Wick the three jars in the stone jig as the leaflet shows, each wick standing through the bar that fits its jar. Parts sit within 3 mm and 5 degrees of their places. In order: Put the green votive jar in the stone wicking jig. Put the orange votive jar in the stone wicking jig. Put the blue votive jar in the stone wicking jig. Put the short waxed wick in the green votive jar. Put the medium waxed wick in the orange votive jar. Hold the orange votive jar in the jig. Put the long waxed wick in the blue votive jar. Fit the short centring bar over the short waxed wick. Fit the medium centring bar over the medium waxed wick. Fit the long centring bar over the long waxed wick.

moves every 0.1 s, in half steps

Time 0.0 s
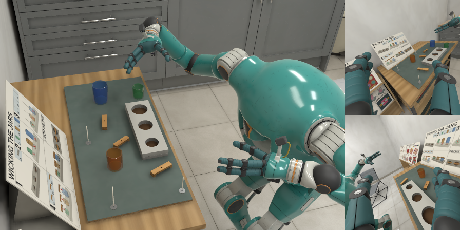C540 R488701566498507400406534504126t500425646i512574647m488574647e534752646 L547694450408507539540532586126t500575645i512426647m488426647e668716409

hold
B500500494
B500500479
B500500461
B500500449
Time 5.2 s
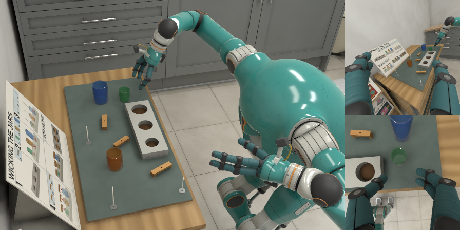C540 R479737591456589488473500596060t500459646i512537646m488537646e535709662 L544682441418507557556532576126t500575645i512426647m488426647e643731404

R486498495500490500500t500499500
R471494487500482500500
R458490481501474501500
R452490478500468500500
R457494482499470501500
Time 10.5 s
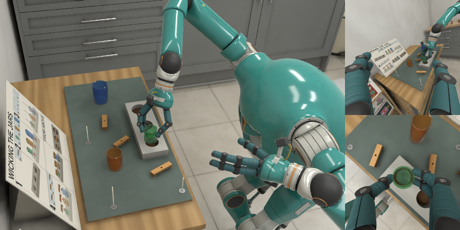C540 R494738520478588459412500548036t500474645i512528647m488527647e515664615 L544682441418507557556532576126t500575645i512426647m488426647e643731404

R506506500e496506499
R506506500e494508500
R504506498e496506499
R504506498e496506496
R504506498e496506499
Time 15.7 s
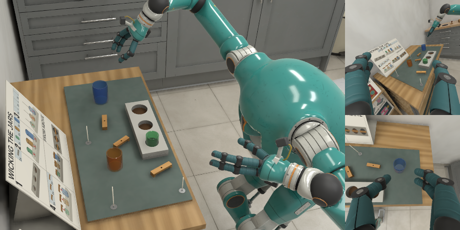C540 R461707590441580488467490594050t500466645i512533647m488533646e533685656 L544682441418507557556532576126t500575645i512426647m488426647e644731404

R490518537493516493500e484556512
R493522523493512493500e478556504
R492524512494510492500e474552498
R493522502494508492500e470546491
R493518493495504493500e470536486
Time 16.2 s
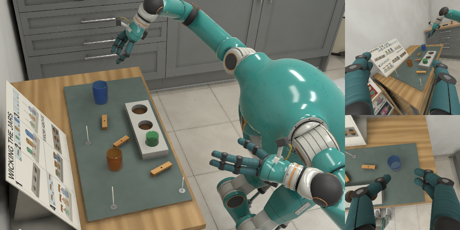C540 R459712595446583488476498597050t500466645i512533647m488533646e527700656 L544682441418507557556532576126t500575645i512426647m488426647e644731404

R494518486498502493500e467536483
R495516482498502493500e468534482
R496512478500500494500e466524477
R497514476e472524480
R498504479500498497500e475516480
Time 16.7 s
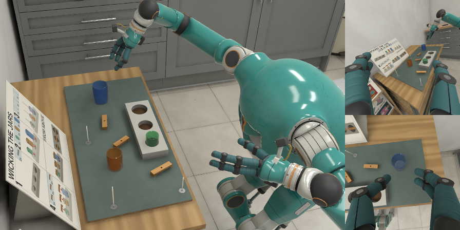C540 R458716589450586488477500597050t500466645i512533647m488533646e519707651 L544682441418507557556532576126t500575645i512426647m488426647e644731404

R498504482500498497500e479508481
R498502485e484506485
R499502489501498499500e488504489
R501502493e491506492
Re497502497
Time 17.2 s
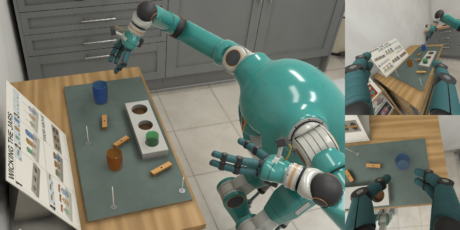C540 R458717586452587488475500597050t500466645i512533647m488533646e515709647 L544682441418507557556532576126t500575645i512426647m488426647e643731404

hold
hold
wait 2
L499500499501500499500
L497500497503500497500
L496502499504500496500e487504496
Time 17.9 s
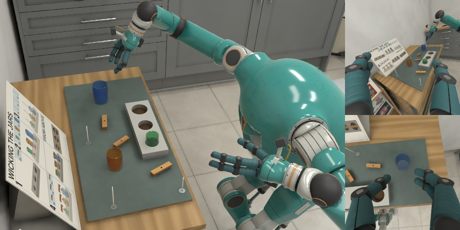C540 R458717586452587488475500597050t500466645i512533647m488533646e515709647 L544682441418508557557530577126t500575645i512426647m488426647e643731404

L494502497507500493500e483510495
L491500495508500491500e474508493
L488502492509500490500e471506493
L487502491512500487500e467508492
L484502491512498484500e463506490
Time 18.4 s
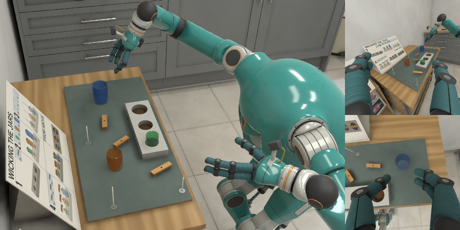C540 R458717586452587488475500597050t500466645i512533647m488533646e514709647 L541683439419511558559517579126t500575645i512426647m488426647e637733402

L481500491513498482500e458504489
L480500490515496481500e457504491
L478500488516496479500e451502491
L475500488516494477500e447500490
L471500487517492475500e443496491
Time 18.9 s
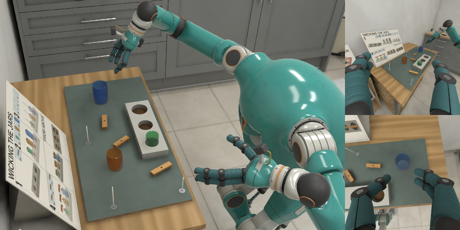C540 R458717586452587488475500597050t500466645i512533647m488533646e514710647 L535683436420519557557494582126t500575645i512426647m488426647e624734399

L468500487519492474500e440494491
L464502489519492474500e437494494
L457510491517490472500e436494496
L449518497516490471500e429500500
L439530504514492470500e422504505
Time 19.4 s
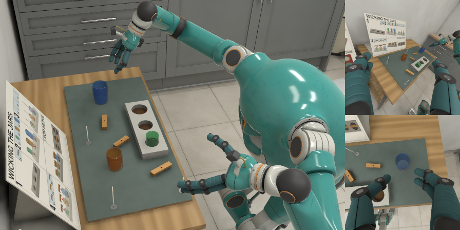C540 R458717586452587488475500597050t500466645i512533647m488533646e514710647 L523686434422531555545467583126t500575645i512426647m488426647e607733398

L430540517511496470500e418504509
L425550532507500471500e416506515
L423552549500504473500e415504519
L425552561496506475500e413500524
L430550571493506475500e415496528
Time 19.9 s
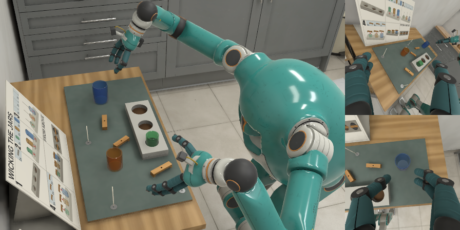C540 R458717586452587488475500597050t500466645i512533647m488533646e514709647 L503700447434549557537455581126t500575645i512426647m488426647e584734403

L436544577489506476500e414488532
L441538579483506480500e417482535
L448536580482504481500e424478536
L456532581479504484500e428472537
L463526580477504487500e431466540
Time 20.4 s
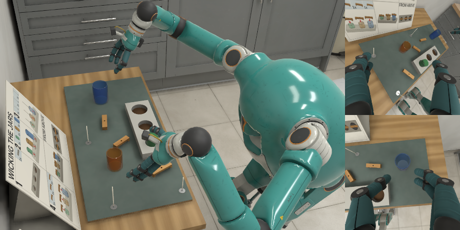C540 R458717586452587488475500597050t500466645i512533647m488533646e514710647 L489710468447569550534463586126t500575645i512426647m488426647e562729412

L468522574475504488500
L473518568474502490500
L477516561474500493500
L483512555476500497500
L487510547477498498500
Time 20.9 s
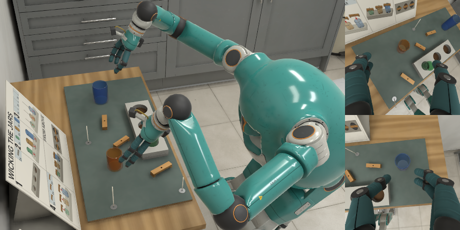C540 R458717586452587488475500597050t500466645i512533647m488533646e514710647 L483715484453582533533482593126t500575645i512426647m488426647e547719423

L488508540477498498500e470464530
L489506533480498498500e476464527
L491502527483498501500e480472525
L494502522487498502500e485480519
L496502516490500502500
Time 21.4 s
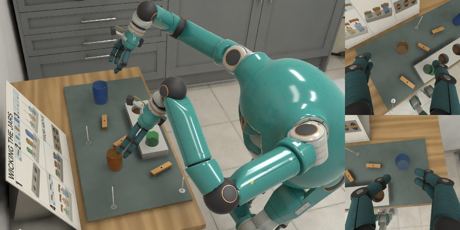C540 R458717586452587488475500597050t500466645i512533647m488533646e515709647 L480716492453586518531497595126t500575645i512426647m488426647e540711430

L498500509492500500500
L499500504
hold
hold
L499502501t500499500i500501500m500501500
L486516506500496500500t500491500i500509500m500509500e499494501
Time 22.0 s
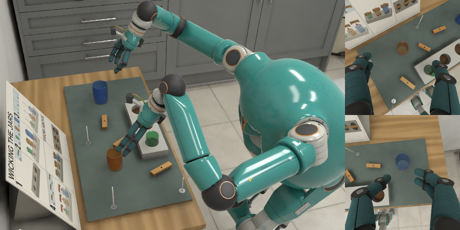C540 R458717586452587488475500597050t500466645i512533647m488533646e515709647 L480717493452587515530500595126t500574646i512427647m488427647e539710432

L468534511500490503500t500488500i500512500m500512500e499492501
L451550515500484503500t500489500i500511500m500511500
L446560518500482503500t500491500i500511500m500511500
L454558518501484501500t500493500i500511500m500511500
L468546511501488501500t500494500i500511500m500511500
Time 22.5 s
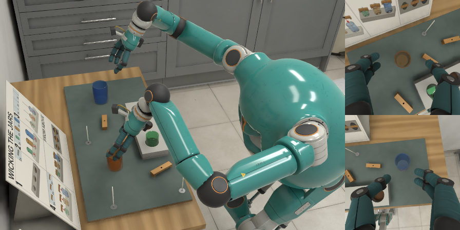C540 R458717586452587488475500597050t500466645i512533647m488533646e515709647 L468731497450586509517500599096t500559646i512445647m488445647e537712436

L483532506500492503500t500494500i500511500m500511500
L492522503499494501500t500494500i500509500m500509500
L497510503t500493500i500504500m500504500
L500504500t500492500i500504500m500504500
Lt500501500i500502500m500502500
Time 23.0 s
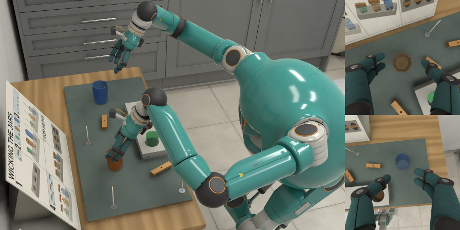C540 R458717586452587488475500597050t500466645i512533647m488533646e515709647 L466735498449586507513500599077t500549646i512455647m488455647e536715438

Lt500494500i500509499m500509499
Lt500497500i500501500m500501500
Lt500495499
hold
hold
L499516501t500497500i500504500m500504500
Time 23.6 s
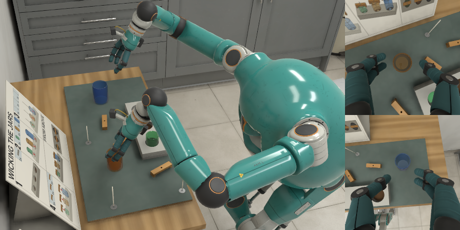C540 R458717586452587488475500597050t500466645i512533647m488533646e515709647 L466734498449586507514500599071t500545645i512457647m488457647e536715437

L500530503t500495500i500505500m500505500
L500538503
L500534500t500495500i500505500m500505500
L500528500t500495500i500505500m500505500
L500518500t500495500i500505500m500505500
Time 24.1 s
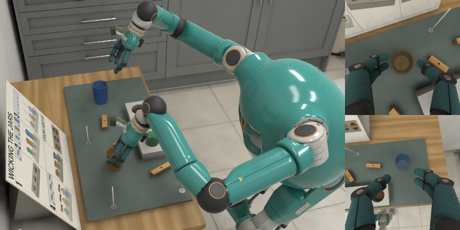C540 R458717586452587488475500597050t500466645i512533647m488533646e515709647 L466743498449586507514500599059t500539645i512463647m488463647e537719437

L500510500t500495500i500505500m500505500
Lt500495500i500505500m500505500
Lt500495500i500505500m500505500
Lt500495500i500506500m500506500
Lt500495500i500506500m500506500
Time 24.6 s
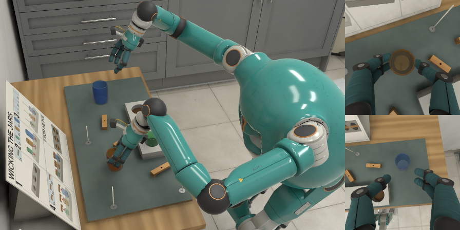C540 R458717586452587488475500597050t500466645i512533647m488533646e515709647 L466744498449586507514500599045t500532646i512470647m488470647e537720437

Lt500498500i500502500m500502500
Lt500494499i500504499m500504499
Lt500490498i500507498m500507498
L500496500t500488497i500508498m500509498
L502474504501502501500t500487497i500509498m500510498
L506448511501506501500
L519436533500508500500i500509498
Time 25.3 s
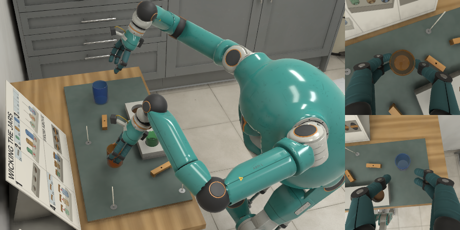C540 R458717586452587488475500597050t500466645i512533647m488533646e515709647 L467739499449585508516500599043t500531645i512471647m488470647e536717437

L531436561500512500500
L542454582500514500500
L548476590500512500500
L550490594500512500500
L548496595500514500500
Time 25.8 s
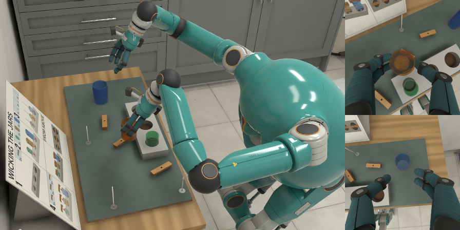C540 R458717586452587488475500597050t500466645i512533647m488533646e515709647 L478729520450585514526500596043t500531645i512471647m488470647e531711448

L548502595501514499500
L548508590501512499500e483506560
L539518573500510500500
L526530551500508500500
L514530526500506500500
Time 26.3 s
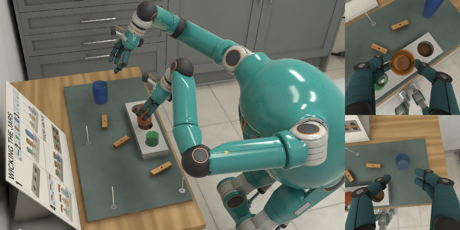C540 R458717587452587488475500597050t500466645i512533647m488533646e514710647 L489732541451585519536500593043t500531645i512471647m488470647e527712461

L506524508
L501512501500502500500
hold
hold
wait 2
L499502499
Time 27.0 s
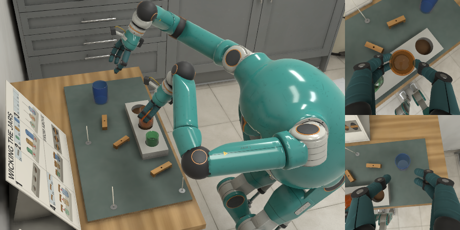C540 R458717586452587488475500597050t500466645i512533647m488533646e514710647 L490736542452585520538500592043t500531645i512471647m488470647e527714462

L497506497
L497508497
L499510499
L500510500
L500510500
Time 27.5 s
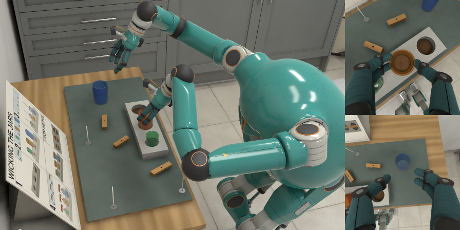C540 R458717586452587488475500597050t500466645i512533647m488533646e514710647 L489738542452585520538500592043t500531645i512471647m488470647e527716461

L500508500
L500508500
L500510500
L500510500
L500508500
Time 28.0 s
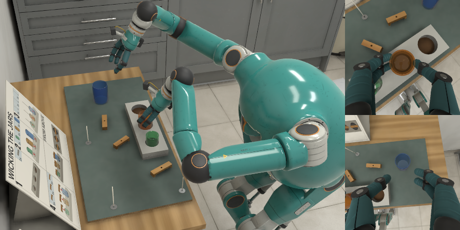C540 R458717586452587488475500597050t500466645i512533647m488533646e514710647 L489741542452585520538500592043t500531645i512471647m488470647e528717461

hold
hold
hold
R483510495500506500500t500491500i500509500m500508500e499490499 L500502500t500494499i500505499m500505499
R466522490501512499500t500485500i500515500m500514500e491488492 L500504500t500499500i500501500m500501500
R450534487500516497500 Lt500502500i500498500m500498500
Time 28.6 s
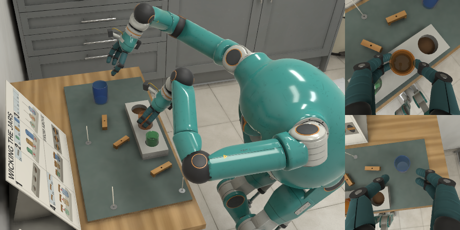C540 R454719586452587490479500598062t500460645i512539647m488539647e513708646 L489741542452585520538500592044t500532646i512471647m488470647e528718460

R441540484500518497500i500508500 Lt500503500i500497500m500497500
R450540487500516497500 Lt500504500i500496500m500496500
R467532492501512499500 L500496500t500505500i500494500m500495500
R481524497500508500500 L501474501t500503500
R491516498500506500500 L501450499
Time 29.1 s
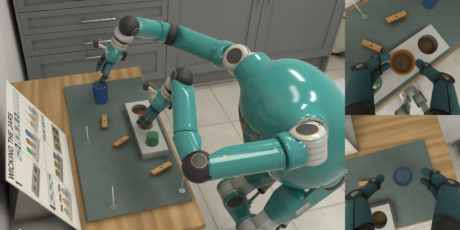C540 R443728583453588496492500600078t500451645i512547647m488547646e507713639 L489739542452585520538500593055t500537646i512465647m488465647e527717461

L508438483497508497500
R500502500 L515438462491514495500e504448469
L527460438487518494500e513452444
L536484416487522494500e525460422
L540500406485522492500e534472409
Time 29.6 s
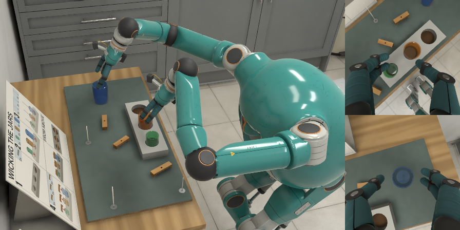C540 R443729583453588497493500600078t500451645i512547647m488547646e507713639 L495728529458589518550506587056t500537646i512463647m488464647e530705450

L541506405484522494500e538484413
L542508406484522494500
L542508406484522494500
L542508406483524495500
L541510408483524498500e562488424
